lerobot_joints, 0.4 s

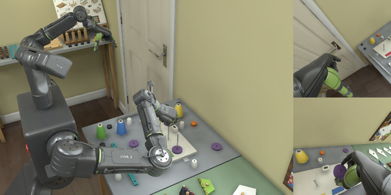R joints 69 14 -66 100 28 -106 109, 542 -5 137, 23 28 -93, 79 -61 1, 29, tips 15 16 124, 15 75 126, 6 45 63, -10 42 56, -22 42 51. L joints 3 108 27 96 104 -81 14, 411 453 369, 0 0 -100, -100 0 0, 72, tips 15 12 123, 15 -106 124, 6 -44 74, -10 -40 66, -21 -39 60. Torso joints 361. Base. Camera -3 -930 978, 35 76 -55, 90 -44 -3
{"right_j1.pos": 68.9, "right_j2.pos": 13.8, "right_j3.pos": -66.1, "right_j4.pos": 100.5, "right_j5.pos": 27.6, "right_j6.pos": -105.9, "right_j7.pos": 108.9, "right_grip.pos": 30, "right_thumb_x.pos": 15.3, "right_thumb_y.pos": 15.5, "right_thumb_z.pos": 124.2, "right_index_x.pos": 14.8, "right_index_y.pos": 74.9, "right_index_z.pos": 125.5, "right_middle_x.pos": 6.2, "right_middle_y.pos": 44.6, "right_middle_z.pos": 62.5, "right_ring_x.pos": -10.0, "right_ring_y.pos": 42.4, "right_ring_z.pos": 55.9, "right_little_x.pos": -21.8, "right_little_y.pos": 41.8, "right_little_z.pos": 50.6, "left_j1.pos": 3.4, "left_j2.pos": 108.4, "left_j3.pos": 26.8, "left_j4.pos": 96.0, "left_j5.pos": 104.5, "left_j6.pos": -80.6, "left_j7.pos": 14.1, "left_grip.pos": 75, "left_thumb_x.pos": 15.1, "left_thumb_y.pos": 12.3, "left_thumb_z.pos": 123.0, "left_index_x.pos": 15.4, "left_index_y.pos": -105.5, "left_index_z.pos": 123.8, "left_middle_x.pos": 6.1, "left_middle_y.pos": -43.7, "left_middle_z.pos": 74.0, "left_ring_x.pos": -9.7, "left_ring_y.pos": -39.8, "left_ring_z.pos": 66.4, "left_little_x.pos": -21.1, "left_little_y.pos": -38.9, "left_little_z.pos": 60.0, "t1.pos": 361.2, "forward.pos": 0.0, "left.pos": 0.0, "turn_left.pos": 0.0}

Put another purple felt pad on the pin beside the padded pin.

{"right_j1.pos": 68.2, "right_j2.pos": 13.9, "right_j3.pos": -66.5, "right_j4.pos": 100.4, "right_j5.pos": 26.9, "right_j6.pos": -105.2, "right_j7.pos": 109.1, "right_grip.pos": 15, "right_thumb_x.pos": 17.2, "right_thumb_y.pos": 27.4, "right_thumb_z.pos": 123.2, "right_index_x.pos": 16.2, "right_index_y.pos": 63.5, "right_index_z.pos": 124.0, "right_middle_x.pos": 6.2, "right_middle_y.pos": 44.6, "right_middle_z.pos": 62.4, "right_ring_x.pos": -10.0, "right_ring_y.pos": 43.0, "right_ring_z.pos": 55.8, "right_little_x.pos": -21.5, "right_little_y.pos": 41.8, "right_little_z.pos": 50.5, "left_j1.pos": 3.4, "left_j2.pos": 108.4, "left_j3.pos": 26.8, "left_j4.pos": 96.0, "left_j5.pos": 104.5, "left_j6.pos": -80.6, "left_j7.pos": 14.1, "left_grip.pos": 75, "left_thumb_x.pos": 15.0, "left_thumb_y.pos": 11.9, "left_thumb_z.pos": 123.1, "left_index_x.pos": 15.3, "left_index_y.pos": -105.6, "left_index_z.pos": 123.9, "left_middle_x.pos": 5.9, "left_middle_y.pos": -43.5, "left_middle_z.pos": 74.7, "left_ring_x.pos": -9.8, "left_ring_y.pos": -39.7, "left_ring_z.pos": 66.1, "left_little_x.pos": -20.5, "left_little_y.pos": -38.3, "left_little_z.pos": 60.5, "t1.pos": 361.2, "forward.pos": 0.1, "left.pos": 0.1, "turn_left.pos": 0.0}
